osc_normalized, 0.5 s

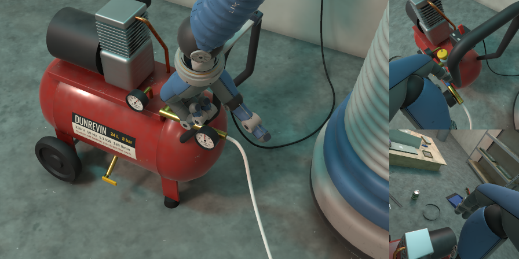R 692 -390 706, 0 0 -100, 100 0 0, 154, tips 26 -17 196, 37 167 199, 7 168 200, -22 168 194. L 557 4 446, -36 19 -91, -45 82 35, 139, tips 24 47 182, 42 -170 197, 9 -64 104, -18 -60 95. Camera 831 935 1401, -16 -69 -71, -96 26 -4

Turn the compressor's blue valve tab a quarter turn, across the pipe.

[0.001, 0.001, 0.000, 0.000, 0.000, 0.001, -1.00, 0.000, 0.000, 0.000, 0.000, 0.000, 0.000, 0.000, 0.000, 0.000, 0.000, 0.000, 0.000, 0.160, 0.096, -0.033, -0.077, -0.075, 0.019, -0.78, 0.000, 0.000, 0.000, 0.000, 0.000, 0.000, 0.000, 0.000, 0.000, 0.000, 0.000, 0.000]
